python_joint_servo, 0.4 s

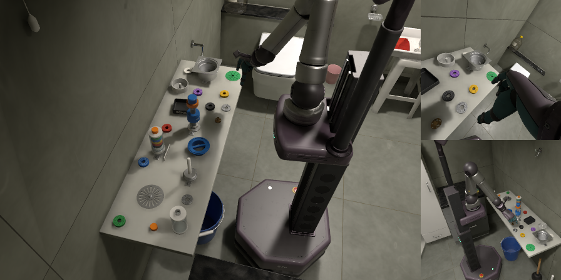R joints 91 25 42 139 42 -25 -22, 305 -285 1009, 24 6 -97, 25 -97 0, 59, tips 15 -4 125, 15 96 126, 6 43 74, -10 40 66, -21 39 60. Torso joints 784. Base. Camera 285 961 2070, 8 -63 -77, -99 -12 0
arm.servo_j([1.585, 0.430, 0.740, 2.426, 0.733, -0.429, -0.386])
arm.gripper.move(0.059)
arm.move_thumb(0.015, -0.004, 0.125)
arm.move_index(0.015, 0.096, 0.126)
arm.move_middle(0.006, 0.043, 0.074)
arm.move_ring(-0.010, 0.040, 0.066)
arm.move_little(-0.021, 0.039, 0.060)
torso.move(0.784)
base.move(0.000, 0.000, 0.000)

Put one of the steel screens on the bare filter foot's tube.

arm.servo_j([1.311, 0.756, 0.655, 2.310, 0.875, -0.804, -0.262])
arm.gripper.move(0.036)
arm.move_thumb(0.015, 0.013, 0.110)
arm.move_index(0.015, 0.084, 0.115)
